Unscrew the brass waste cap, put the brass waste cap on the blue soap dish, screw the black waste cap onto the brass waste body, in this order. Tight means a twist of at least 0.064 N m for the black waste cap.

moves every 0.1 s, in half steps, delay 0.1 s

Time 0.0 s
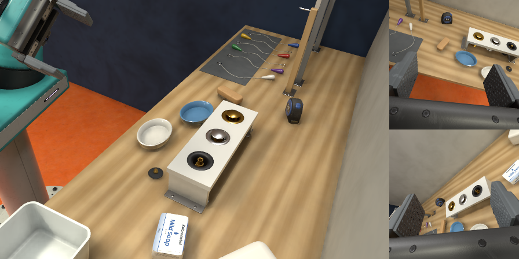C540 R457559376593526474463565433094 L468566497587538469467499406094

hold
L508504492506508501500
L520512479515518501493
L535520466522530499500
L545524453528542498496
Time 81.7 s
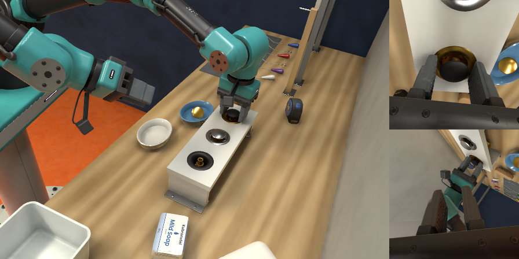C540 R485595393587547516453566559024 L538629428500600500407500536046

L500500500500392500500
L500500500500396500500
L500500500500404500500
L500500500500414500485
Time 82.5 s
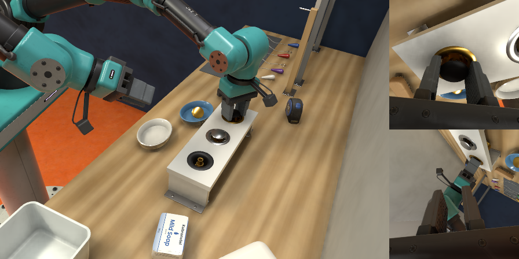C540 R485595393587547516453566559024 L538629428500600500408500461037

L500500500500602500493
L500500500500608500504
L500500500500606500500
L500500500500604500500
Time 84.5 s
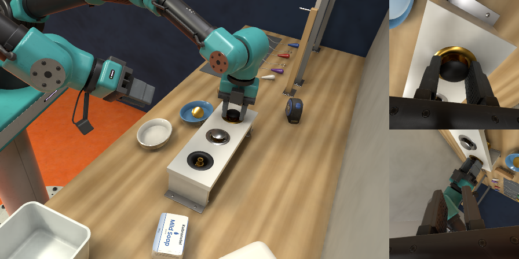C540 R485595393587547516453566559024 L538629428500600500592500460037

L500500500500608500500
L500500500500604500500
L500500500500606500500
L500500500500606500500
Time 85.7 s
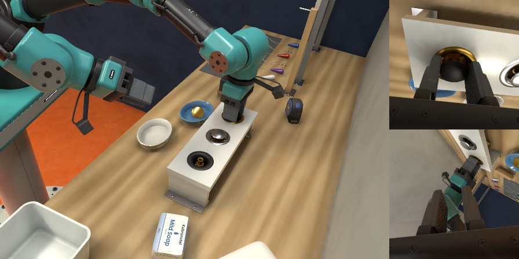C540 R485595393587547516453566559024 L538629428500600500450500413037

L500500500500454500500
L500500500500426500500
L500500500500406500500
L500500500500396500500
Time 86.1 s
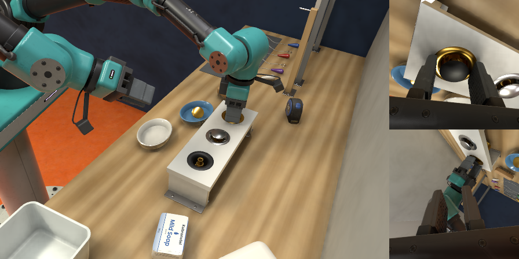C540 R485595393587547516453566559024 L538629428500600500499500400047

L500500500500396500500
L500500500500394500500
L500500500500394500500
L500500500500396500500
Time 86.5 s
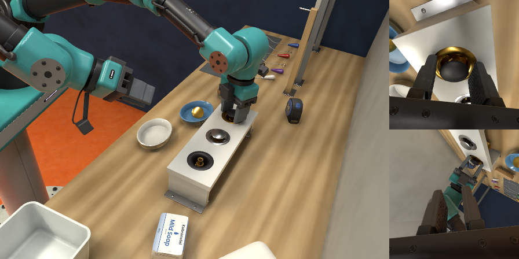C540 R485595393587547516453566559024 L538629428500600500570500429047

L500500500500394500500
L500500500500394500500
L500500500500396500500
L500500500500394500500
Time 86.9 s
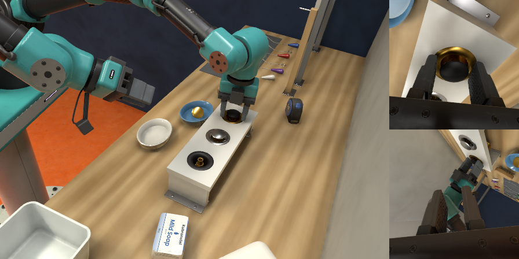C540 R485595393587547516453566559024 L538629428500600500600500500047

L500500500500396500500
L500500500500394500500
L500500500500396500500
L500500500500394500500
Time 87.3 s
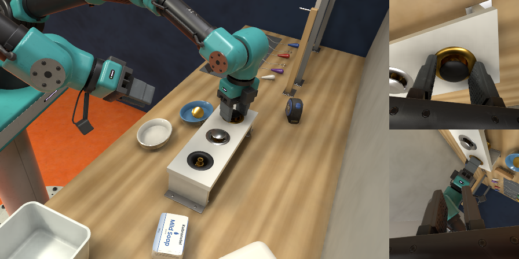C540 R485595393587547516453566559024 L538629428500600500570500572047

L500500500500396500500
L500500500500396500500
L500500500500396500500
L500500500500396500500
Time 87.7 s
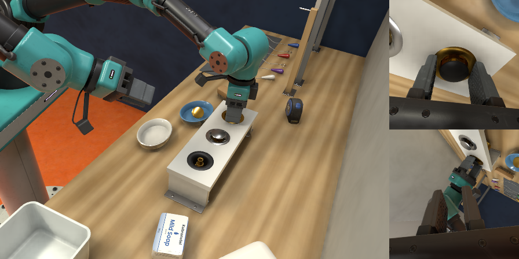C540 R485595393587547516453566559024 L538629428500600500498500600047

L500500500500394500500
L500500500500394500500
L500500500500396500500
L500500500500394500500
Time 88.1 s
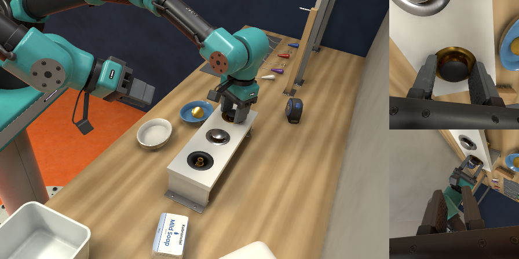C540 R485595393587547516453566559024 L538629428500600500427499568047

L500500500500396498500
L500500500500394498500
L500500500500394500500
L500500500500394500500
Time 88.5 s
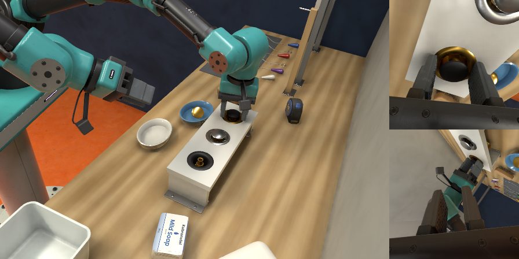C540 R485595393587547516453566559024 L538629428500600500400500496047

L500500500500404500500
L500500500500418500484
L500500500500458500500
L500500500500512500500
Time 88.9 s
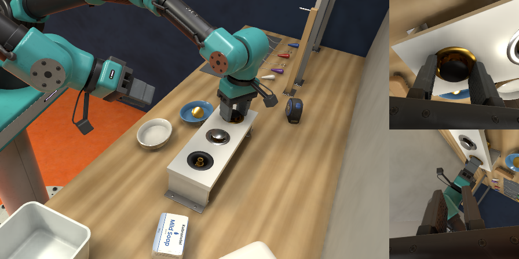C540 R485595393587547516453566559024 L538629428500600500417500444038

L500500500500558500500
L500500500500590500500
L500500500500604500500
L500500500500606500500
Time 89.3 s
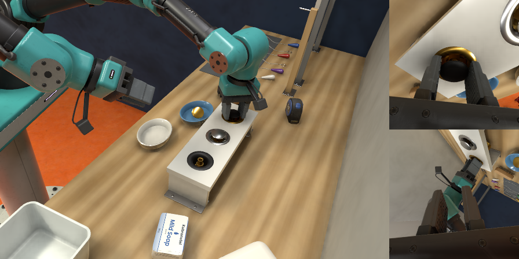C540 R485595393587547516453566559024 L538629428500600500400500498036

L500500500500606500500
L500500500500606500500
L500500500500604500500
L500500500500604500500
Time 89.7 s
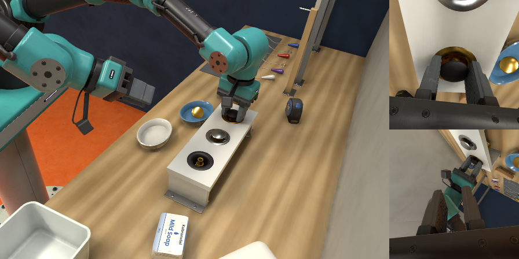C540 R485595393587547516453566559024 L538629428500600500429500571036

L500500500500604500500
L500500500500606500500
L500500500500604500500
L500500500500606500500
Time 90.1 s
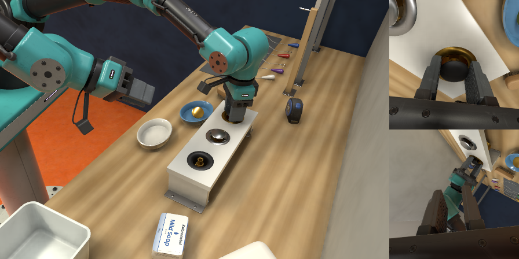C540 R485595393587547516453566559024 L538629428500600500500500600036

L500500500500606500500
L500500500500606500500
L500500500500606500500
L500498500500604500500
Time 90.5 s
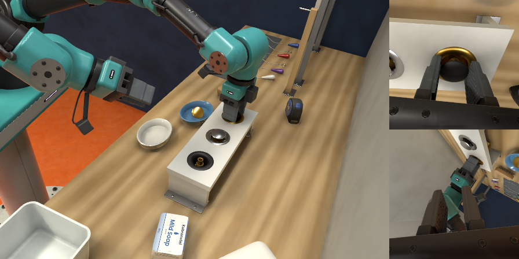C540 R485595393587547516453566559024 L538630428500600500572500570036

L500498500500604500500
L500498500500606500500
L500498500500606500500
L500498500500606500500
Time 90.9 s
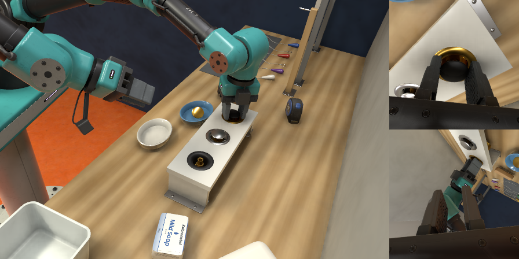C540 R485595393587547516453566559024 L538630428500600500600500498036

L500498500500606500500
L500498500500606500500
L500498500500606498500
L500498500500606498500
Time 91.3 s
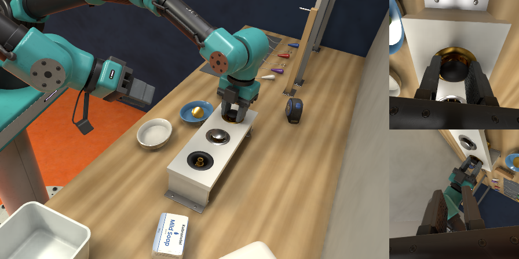C540 R485595393587547516453566559024 L538630428500600500569500428036

L500498500500606500500
L500498500500606500500
L500498500500608500500
L500498500500602500500
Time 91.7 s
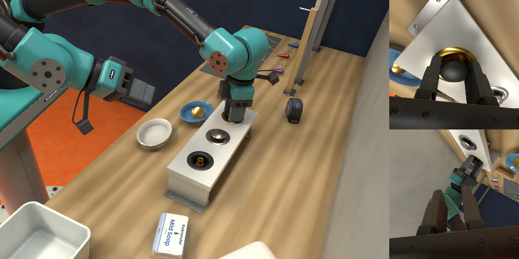C540 R485595393587547516453566559024 L538630428500600500496500400036

L500498500500590500500
L500498500500564500500
L500498500500532500500
hold
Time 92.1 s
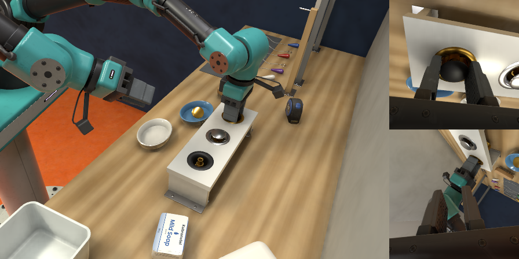C540 R485595393587547516453566559024 L538630428500600500450500413036

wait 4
L500496500
hold
hold
L500496500500480498510
L500496500500456498500
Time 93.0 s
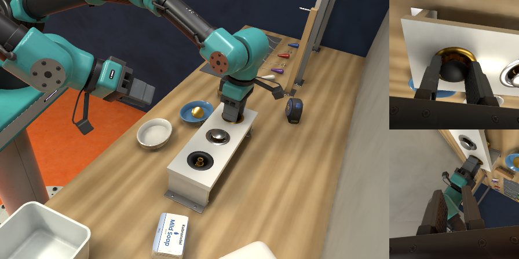C540 R485595393587547516453566559024 L538630428500600500451500413036

L500496500500430500500
L500502500500408502500
L500502500500400502500
L500502500500396500500
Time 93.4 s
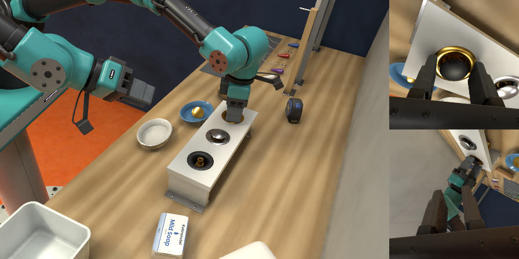C540 R485595393587547516453566559024 L538629428500600500506500400046

L500500500500396500500
L500500500500396500500
L500500500500396500500
L500500500500396500500
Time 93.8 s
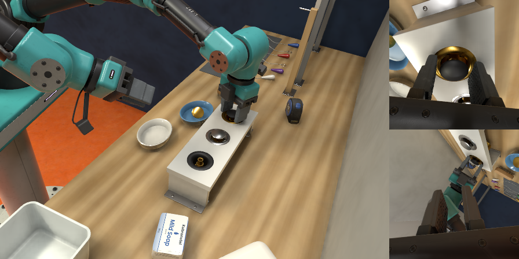C540 R485595393587547516453566559024 L538629428500600500575500434046

L500500500500398500500
L500500500500396500500
L500500500500396500500
L500500500500398500500
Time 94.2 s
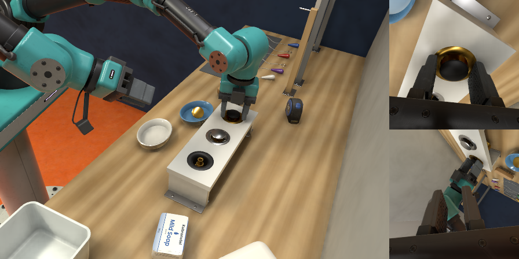C540 R485595393587547516453566559024 L538629428500600500600500506046

L500500500500398500500
L498500500500398500500
L500500500500396500500
L500500500500396500500
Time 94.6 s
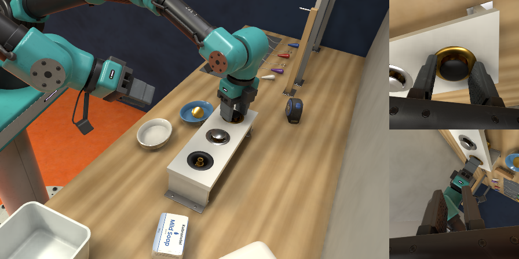C540 R485595393587547516453566559024 L538629428500600500567500574046

L500500500498398500500
L500500500498398500500
L500500502500408500500
L500500500500430500486
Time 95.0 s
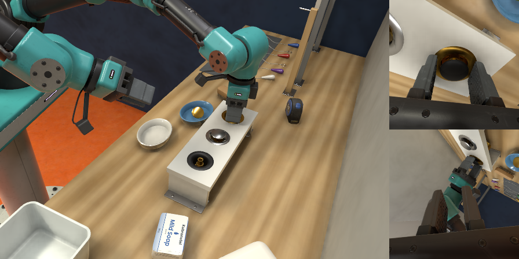C540 R485595393587547516453566559024 L538629428500600500498500600046

L500500500500478500500
L500500500500528500500
L500500500500566500500
L500500500500592500500
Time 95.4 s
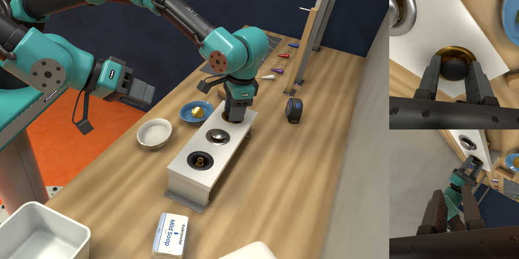C540 R485595393587547516453566559024 L538629428500600500493500600037

L500500500500602500495
L500500500500604500500
L500500500500604500500
L500500500502602500500
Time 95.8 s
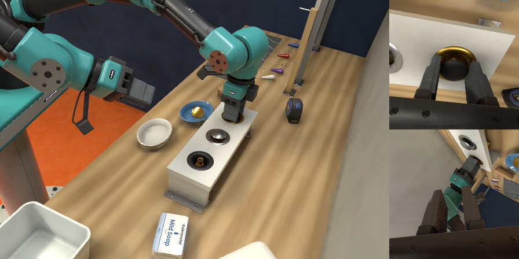C540 R485595393587547516453566559024 L538629428500600500564500577036

L500500500502602500500
L500500500500602500500
L500500500500604500500
L500500500500604500500
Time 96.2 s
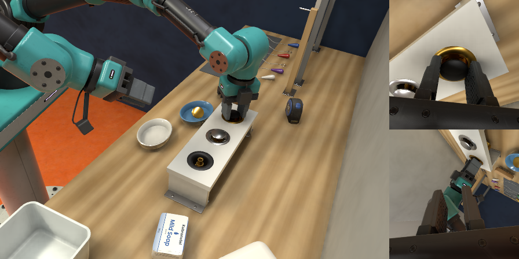C540 R485595393587547516453566559024 L538629428500600500599500510036

L500500500500604500500
L500500500500602500500
L500500500500602500500
L500500500500604500500
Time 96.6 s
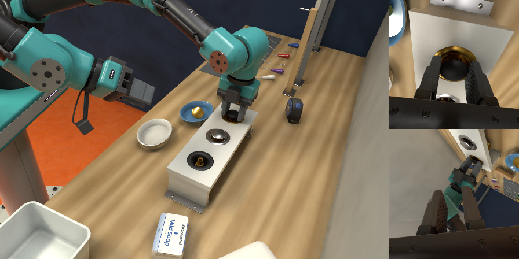C540 R485595393587547516453566559024 L538629428500600500578500438037

L500500500500604500500
L500500500500604500500
L500500500500606500494
L500500500500602500500
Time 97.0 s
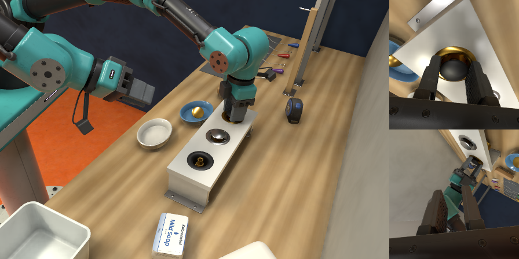C540 R485595393587547516453566559024 L538629428500600500512500401038

L500500500500592500500
L500500500500574500500
L498500500500544500500
hold
